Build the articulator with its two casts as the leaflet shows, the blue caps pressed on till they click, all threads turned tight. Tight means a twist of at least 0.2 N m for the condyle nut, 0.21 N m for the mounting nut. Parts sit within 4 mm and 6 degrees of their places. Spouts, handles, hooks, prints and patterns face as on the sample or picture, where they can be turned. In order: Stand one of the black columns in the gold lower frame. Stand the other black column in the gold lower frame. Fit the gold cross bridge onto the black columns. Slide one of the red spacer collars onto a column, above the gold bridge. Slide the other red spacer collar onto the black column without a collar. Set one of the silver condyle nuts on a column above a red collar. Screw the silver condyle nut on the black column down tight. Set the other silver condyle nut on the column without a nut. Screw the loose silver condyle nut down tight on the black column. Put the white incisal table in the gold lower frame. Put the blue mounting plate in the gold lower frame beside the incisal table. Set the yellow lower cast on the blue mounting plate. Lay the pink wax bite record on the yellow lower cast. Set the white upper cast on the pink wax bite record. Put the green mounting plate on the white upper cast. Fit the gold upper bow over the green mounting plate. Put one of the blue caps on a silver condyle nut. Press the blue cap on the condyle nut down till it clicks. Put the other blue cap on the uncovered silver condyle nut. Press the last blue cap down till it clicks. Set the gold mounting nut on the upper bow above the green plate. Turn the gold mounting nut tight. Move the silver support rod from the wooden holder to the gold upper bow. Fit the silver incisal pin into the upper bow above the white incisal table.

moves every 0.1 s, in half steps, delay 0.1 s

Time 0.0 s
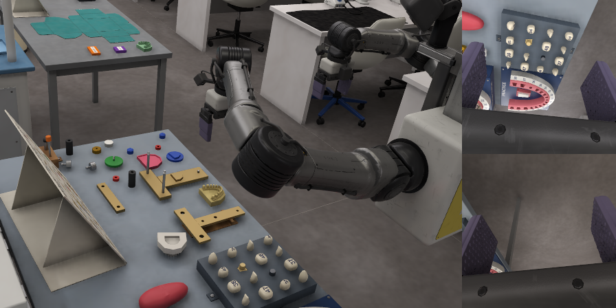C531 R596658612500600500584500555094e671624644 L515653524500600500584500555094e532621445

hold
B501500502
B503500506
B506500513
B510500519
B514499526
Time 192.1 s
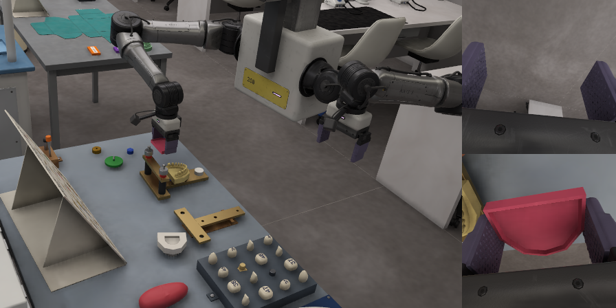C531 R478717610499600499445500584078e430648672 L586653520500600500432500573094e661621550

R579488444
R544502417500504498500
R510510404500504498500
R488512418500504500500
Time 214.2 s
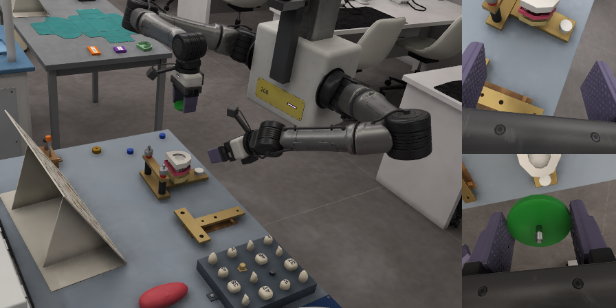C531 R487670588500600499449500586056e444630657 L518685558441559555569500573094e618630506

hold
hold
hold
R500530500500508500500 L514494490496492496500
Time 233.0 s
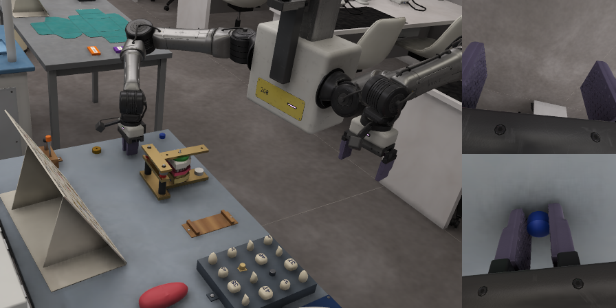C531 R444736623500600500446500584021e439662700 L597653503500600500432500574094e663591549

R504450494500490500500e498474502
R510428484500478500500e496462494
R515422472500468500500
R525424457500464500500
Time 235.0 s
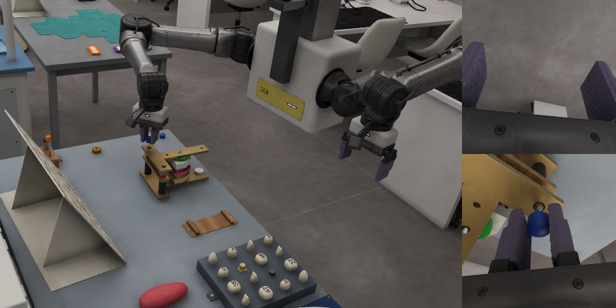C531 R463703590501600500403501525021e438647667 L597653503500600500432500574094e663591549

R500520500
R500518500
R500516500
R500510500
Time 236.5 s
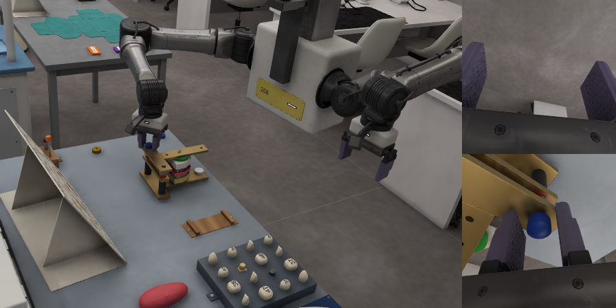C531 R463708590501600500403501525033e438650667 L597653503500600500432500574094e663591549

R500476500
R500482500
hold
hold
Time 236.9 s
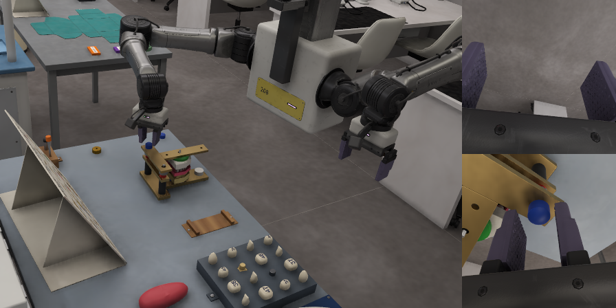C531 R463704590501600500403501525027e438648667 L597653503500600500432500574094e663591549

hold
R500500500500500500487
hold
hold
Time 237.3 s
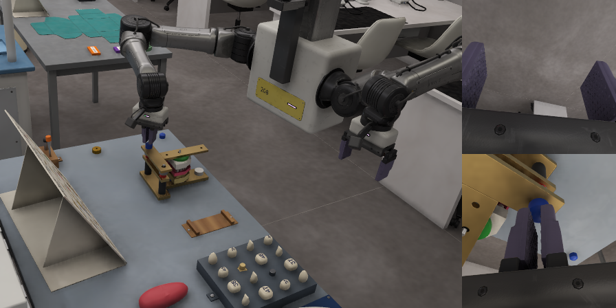C531 R463703590501600500403501525004e438648667 L597653503500600500432500574094e663591549

hold
R500504500
R500512500
R500516500
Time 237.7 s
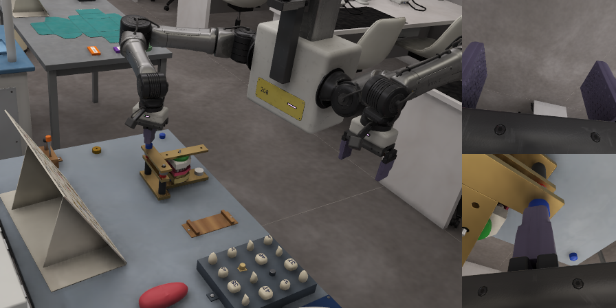C531 R463704590501600500403501525000e438648667 L597653503500600500432500574094e663591549

hold
hold
R500512500
R500518500
R500524500
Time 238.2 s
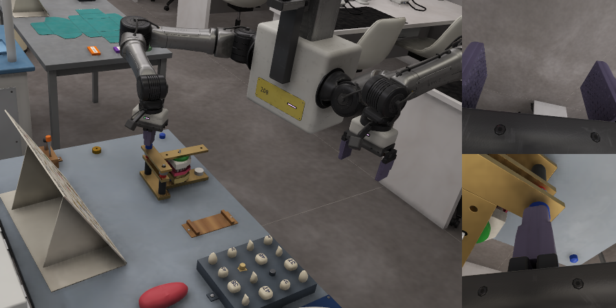C531 R463705590501600500403501525000e438649667 L597653503500600500432500574094e663591549

R500530500
R500530500
hold
R502530500
hold
R502526500500500500540
R502508500500500500540
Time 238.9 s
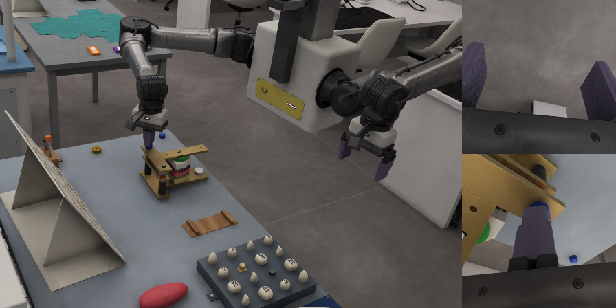C531 R463705590501600500403501525000e438649667 L597653503500600500432500574094e663591549

R502488504502504500540
R503482528504510500540e498482518
R503482556508518498493
R504502586512526496500
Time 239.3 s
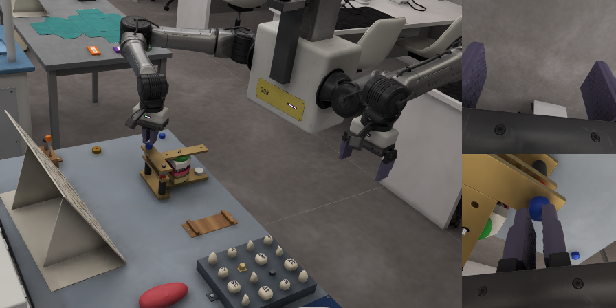C531 R464703592501600501404501528016e438648668 L597653503500600500432500574094e663592549

R506520602516530494500
R511532608516534492500
R511536608516534492515
R509538606516534492500
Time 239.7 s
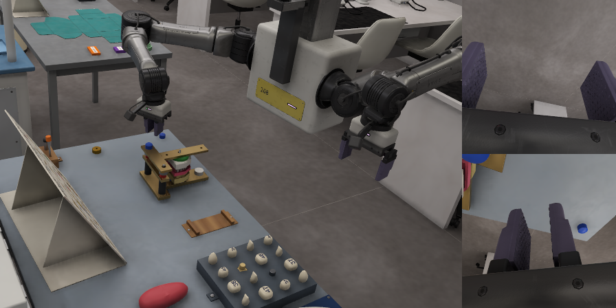C531 R465706611506599510412501547018e437649683 L597653503500600500432500574094e663591549

R509542606516534490500e512516588
R511542604514534488500
R511542604514534488500
R510542602514532488500
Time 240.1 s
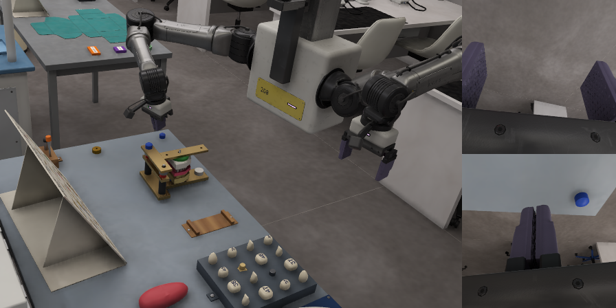C531 R467715636518597518428501569010e440654707 L597653503500600500432500574094e663591549

R510540596512530488500
R508534578508526490500
R505526556506520492500
R503514528
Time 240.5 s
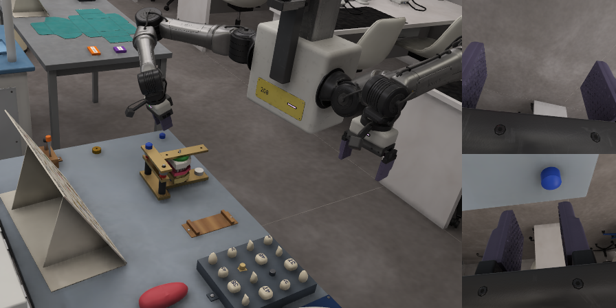C531 R469722652529594520442500582041e445657721 L597653503500600500432500574094e663591549

hold
R500500500500500500500
hold
R500504500
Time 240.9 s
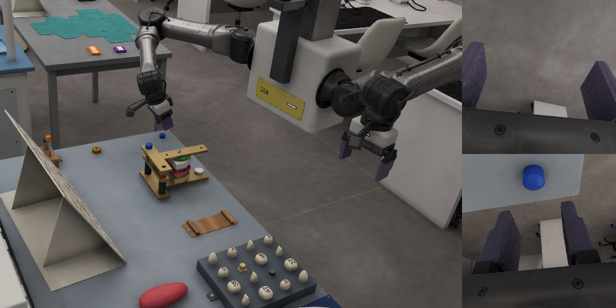C531 R470724656531593520446501584042e447657725 L597653503500600500432500574094e663591549

R500524498
R500544498
R500548498
R500540500
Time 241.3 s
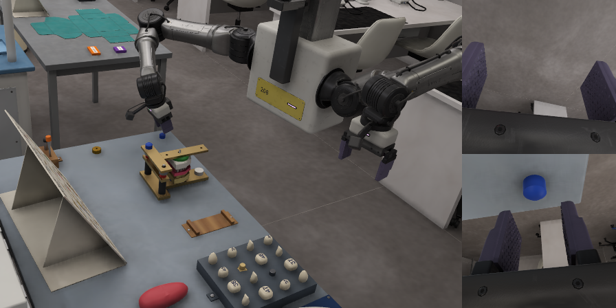C531 R470729656531593520446501584042e446659723 L597653503500600500432500574094e663591549

R500524500e496502488
hold
hold
R500500502500500500460
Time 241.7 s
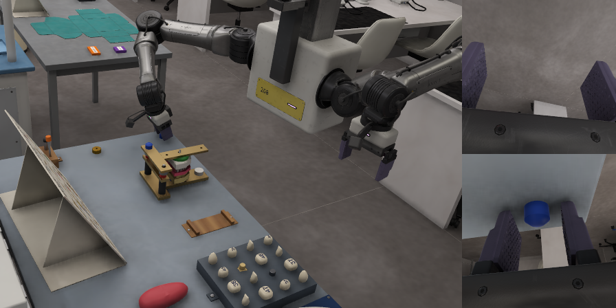C531 R470734656531593520446501584042e445660722 L597653503500600500432500574094e663591549

R500500502500500500460
R500500500500500500460
R500500500500500500460
hold
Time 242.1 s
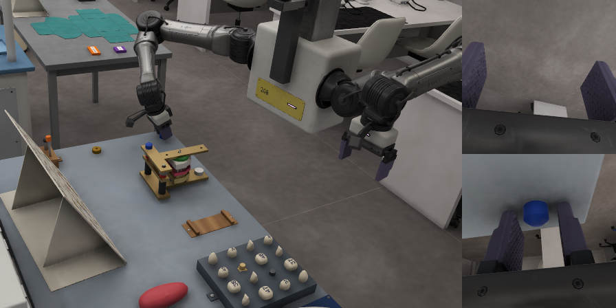C531 R470734656531593520446501584031e446660722 L597653503500600500432500574094e663591549

R500500500
hold
hold
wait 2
R500478496
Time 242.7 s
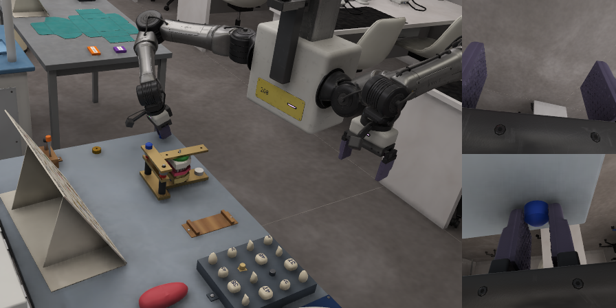C531 R470734656531593520446501584021e446660722 L597653503500600500432500574094e663591549

R502458486
R505444458
R508444430
R510446410500502500500
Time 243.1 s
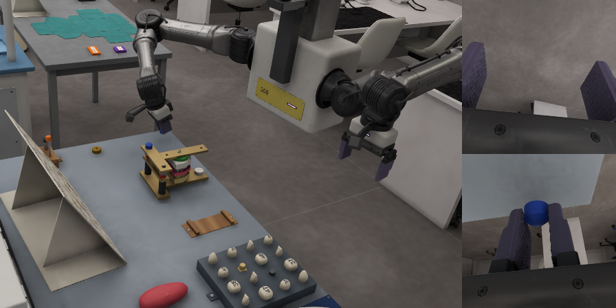C531 R470726651531593520446500584021e445658720 L597653503500600500432500574094e663591549

R512452404
R512454402e476484401
R512458400e480478400
R512460398500502500500
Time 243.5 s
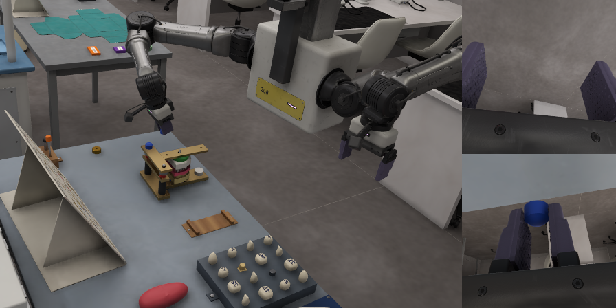C531 R473716631531593520447500585021e439655702 L597653503500600500432500574094e663591549

R512462398
R512464398
R512466398498502500500
R511466396e510480404
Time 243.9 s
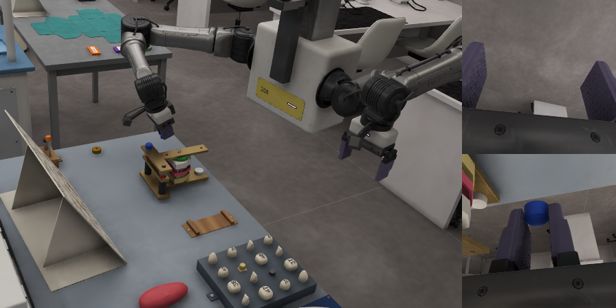C531 R475708610532593520447500585021e437652680 L597653503500600500432500574094e663591549

R511468396
R511472394500502500500
R513474394
R513482396
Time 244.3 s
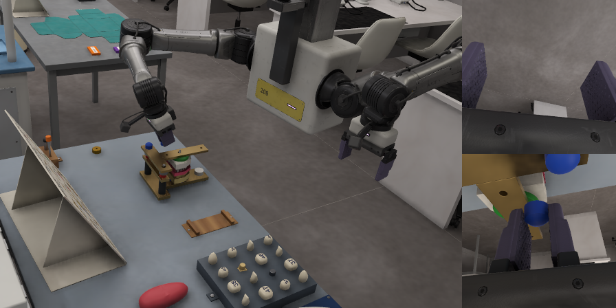C531 R477701588532593519449500586021e440649660 L597653503500600500432500574094e663592549

R512488400
R508502422
R507512448498502500500
R501512476
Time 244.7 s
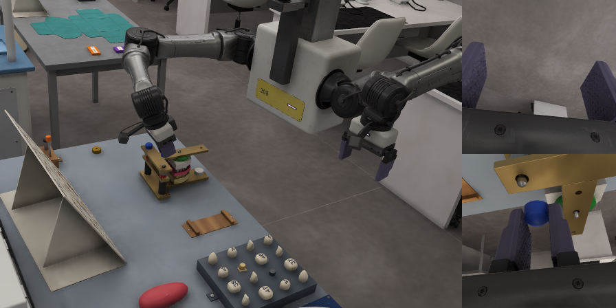C531 R480700568532593519449500586021e448650639 L597653503500600500432500574094e663592549

hold
hold
hold
R500510500 Le502488496
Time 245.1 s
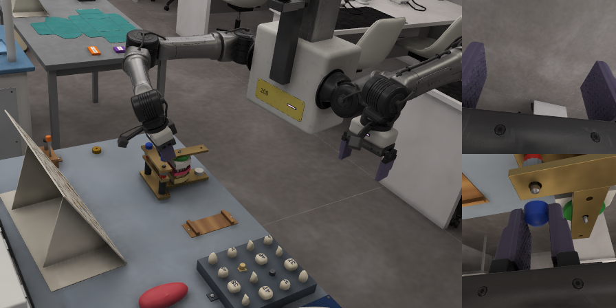C531 R480701567532593518449501586021e448650639 L597653503500600500432500574094e663592549

R500520500
R500522500
R500522502
R500516502
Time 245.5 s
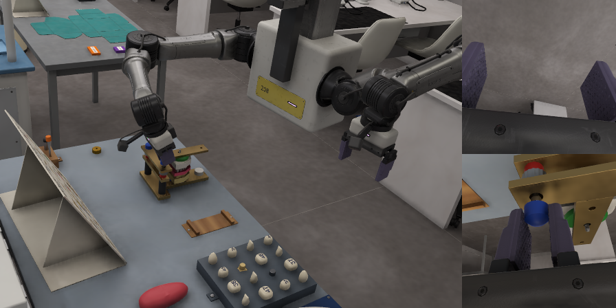C531 R480704567532593518449501586021e448651638 L597653503500600500432500573094e663590548

R500516500
R500510500
hold
hold
R500504500500500500512
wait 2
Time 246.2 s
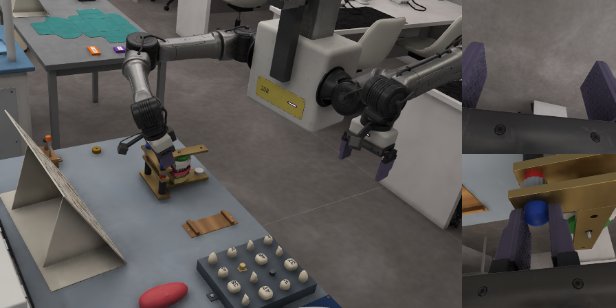C531 R480706567533593518449501586021e448652638 L597653503500600500432500574094e663590548

hold
hold
R500498500
R500492500500500502500
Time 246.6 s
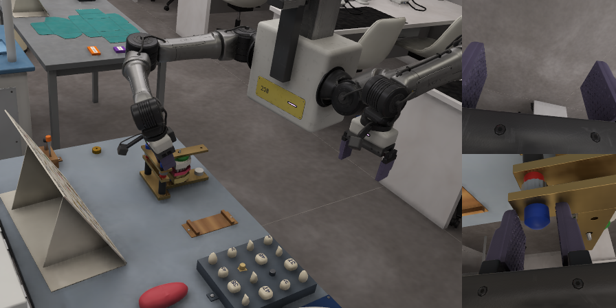C531 R480707567533593518449501586033e448653638 L597653503500600500432500574094e663590548

R500482500
R498478500496500506480
R496484498492500512500
R496492498488500520500
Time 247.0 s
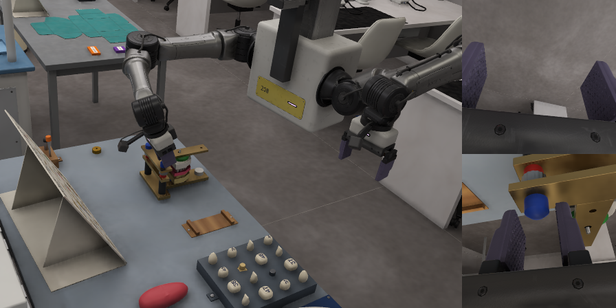C531 R480704567531594517449501586033e448651639 L597653503500600500432500574094e663590548

R496498496487500526500
R494500496483500528500
R494500496483500528500
R494502498487500524500
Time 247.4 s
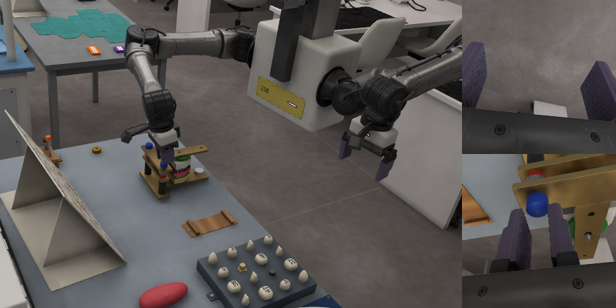C531 R478703567514599508449500586016e447646640 L597653503500600500432500574094e663590548

R496500496490500518500
R496500498494500510500
R500500498496500504500
R500500500
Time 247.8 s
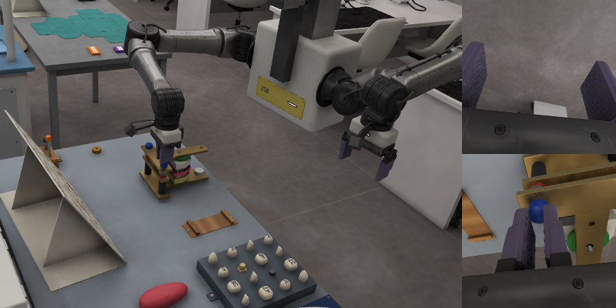C531 R477703566501600500449500586013e447643641 L597653503500600500432500574094e663590548

hold
R500500500500500500487
hold
hold
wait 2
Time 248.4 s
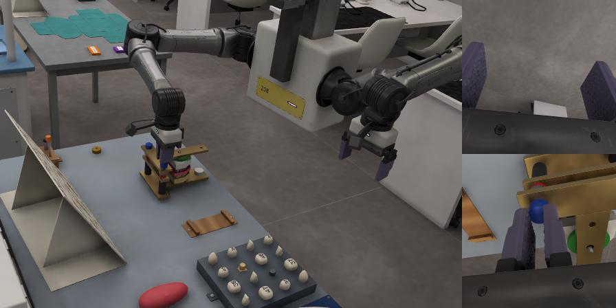C531 R478703566500600499449501586011e447643641 L597653503500600500432500574094e663590548

hold
R500504500
R500512500
R500514500
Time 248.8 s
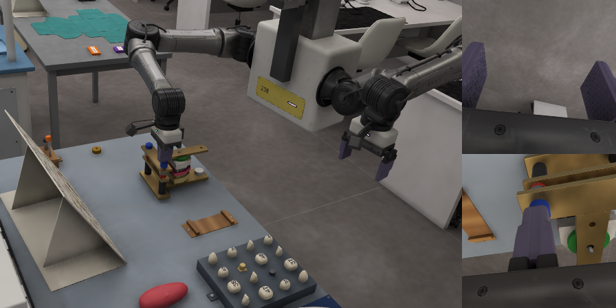C531 R478704566500600499449501586000e447643641 L597653503500600500432500574094e663590548

R500510500
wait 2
R500512502
R500520502
R500526502
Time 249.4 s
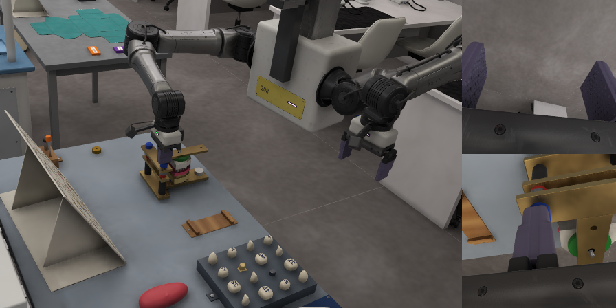C531 R478705566500600499449501586000e447644641 L597653503500600500432500574094e663590548

R500532502
hold
hold
R498508502502500500540
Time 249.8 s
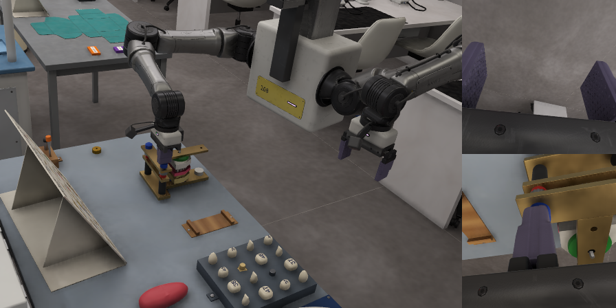C531 R477705566500600499449501586000e447644641 L597653503500600500432500574094e663590548

R494486506502500500540e498482508
R473474525500500502540
R449470545498498502540
R426486564500498500539
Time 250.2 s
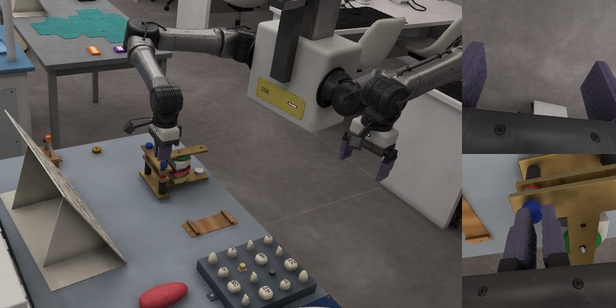C531 R474702569500600500449500586015e446642643 L597653503500600500432500574094e663591548

R418500574
R414510578
R414514578500498500500
R414520576e482510588
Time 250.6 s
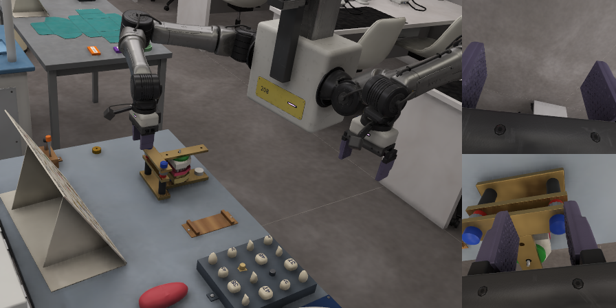C531 R457702584500600500448500586049e440642661 L597653503500600500432500574094e663591548

R414524576e488508582
R414528576
R416532574500498502500
R418536574
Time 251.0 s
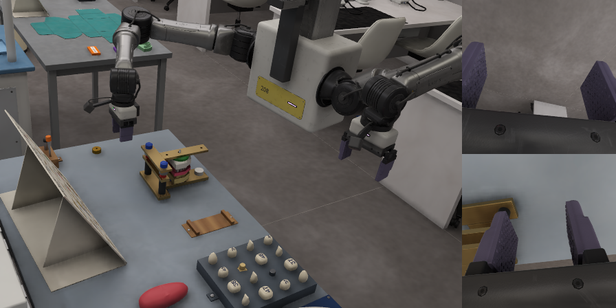C531 R437708602500600500447500585049e437646682 L597653503500600500432500574094e663590548

R420544572500498500500
R424554568
R431558560e505520540
R451558543
